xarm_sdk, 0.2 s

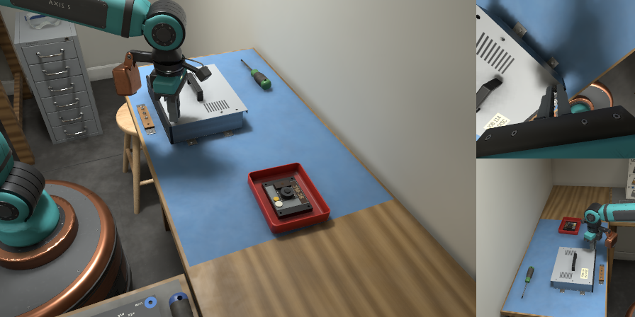R 478 -229 80, 0 0 -100, -65 -76 1, 8. Camera 195 -957 633, 40 62 -67, 85 -52 3
arm.set_servo_cartesian([478.5, -229.3, 80.2, 179.6, 0.0, -40.9])
arm.set_gripper_position(59)

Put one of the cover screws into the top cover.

arm.set_servo_cartesian([478.5, -230.2, 73.5, 179.6, 0.0, -40.9])
arm.set_gripper_position(0)
